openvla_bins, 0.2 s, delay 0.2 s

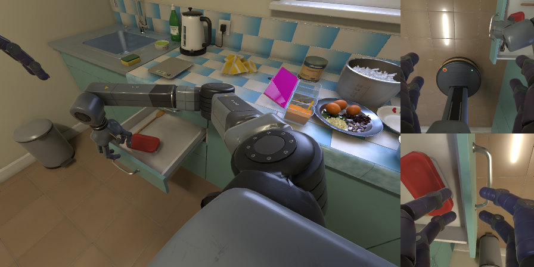R -367 67 787, 1 56 83, -57 68 -45, 43, tips 22 -33 176, 22 29 176, -22 30 176, -22 -29 176. L -419 -90 339, 0 70 71, 54 -60 59, 151, tips 22 88 176, 22 -88 176, -22 -88 176, -22 88 176. Camera 747, 0 -70 -71

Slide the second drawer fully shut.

110 152 111 140 148 144 27 128 133 128 128 128 128 128 128 128 128 128 128 128 128 128 128 128 128 255 128 128 128 128 128 128 128 128 128 128 128 128
